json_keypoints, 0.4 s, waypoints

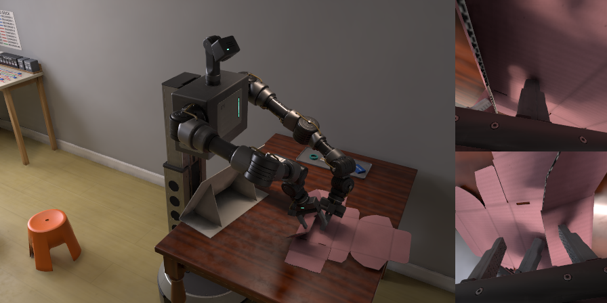R 582 -77 70, 49 13 -86, -87 -6 -50, 80. L 603 -19 18, -14 -51 -85, 98 6 -20, 0. Base. Camera 921 -1431 1184, -42 76 -50, 87 49 1
{"right": {"points": [523.1, -93.5, 174.0, 624.9, -74.4, 95.3, 538.3, -80.3, 45.5]}, "left": {"points": [620.1, 42.6, 119.6, 612.7, -18.6, 16.1, 593.1, -19.8, 20.2]}, "base": [0.0, 0.0, 0.000]}

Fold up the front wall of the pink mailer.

{"right": {"points": [482.2, -98.8, 222.7, 584.0, -78.8, 144.3, 497.7, -85.5, 94.3]}, "left": {"points": [618.1, 41.7, 112.7, 629.6, -17.6, 4.8, 571.1, -21.4, 17.3]}, "base": [0.1, 0.0, 0.000]}
